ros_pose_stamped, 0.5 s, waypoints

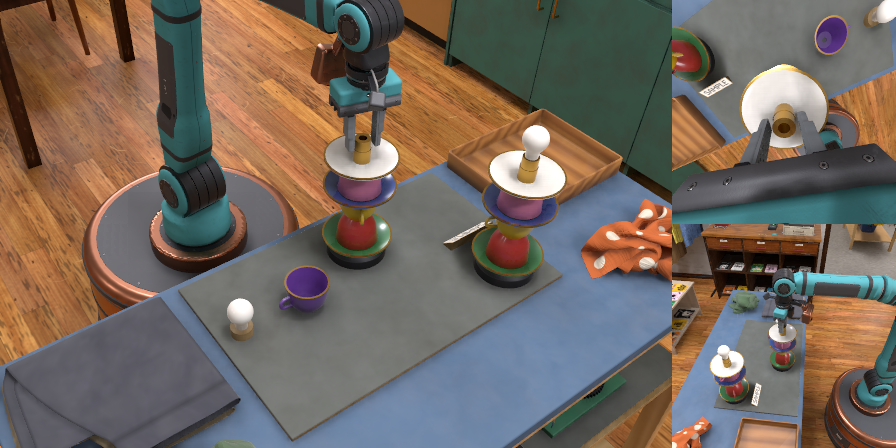R 631 133 268, 0 0 -100, -13 -99 0, 38. Camera 1503 -449 1022, -63 39 -67, 50 87 3
pose: {position: {x: 0.6307, y: 0.1326, z: 0.2684}, orientation: {x: -0.998, y: 0.067, z: -0.002, w: 0.002}}
gripper: {position: 0.0376}

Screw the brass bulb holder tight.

pose: {position: {x: 0.6309, y: 0.1324, z: 0.2682}, orientation: {x: -0.995, y: 0.095, z: -0.002, w: 0.002}}
gripper: {position: 0.0000}
